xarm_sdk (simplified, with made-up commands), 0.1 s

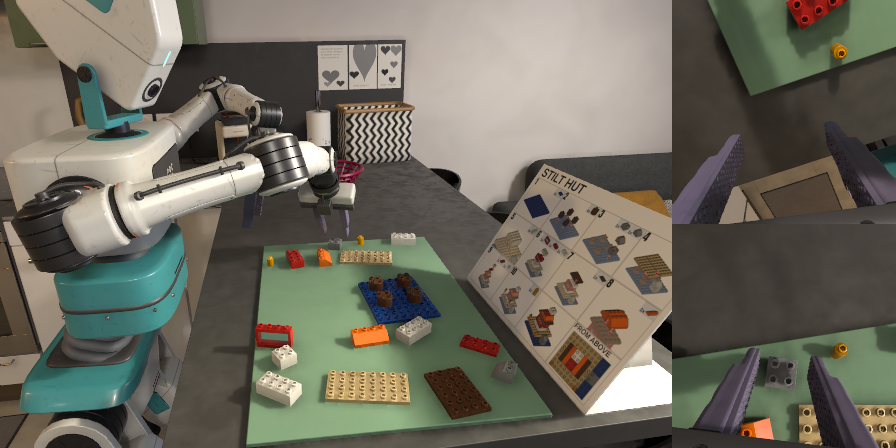R 483 235 957, 17 50 -85, 95 -33 0, 47. L 275 242 1007, -21 4 -98, -21 -98 0, 79. Base. Camera 353 -867 1415, 11 92 -37, 99 -13 -2
right.set_servo_cartesian([483.2, 234.8, 957.0, -179.9, -32.0, 71.0])
right.set_gripper_position(314)
left.set_servo_cartesian([274.8, 241.9, 1006.8, 180.0, 12.1, -11.9])
left.set_gripper_position(527)
base.move(0.0, 0.0, 0.0)

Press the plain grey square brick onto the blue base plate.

right.set_servo_cartesian([483.2, 234.8, 951.0, -179.9, -32.0, 71.0])
left.set_servo_cartesian([274.7, 241.8, 1006.8, 179.9, 12.1, -11.9])
base.move(0.1, 0.0, 0.0)
